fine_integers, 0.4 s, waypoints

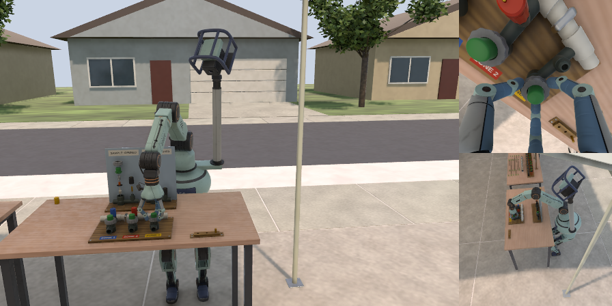R 572 -108 68, 0 0 -100, -29 96 0, 42, tips 0 -29 146, 26 14 146, -24 15 146. Base. Camera 2027 85 685, -97 9 -23, 10 100 -1
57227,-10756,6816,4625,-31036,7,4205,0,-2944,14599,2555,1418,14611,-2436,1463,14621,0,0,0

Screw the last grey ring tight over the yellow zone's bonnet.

57171,-10807,6841,-8416,-30240,-6,2705,0,-1485,14057,802,522,13815,-672,324,13802,53,-3,9
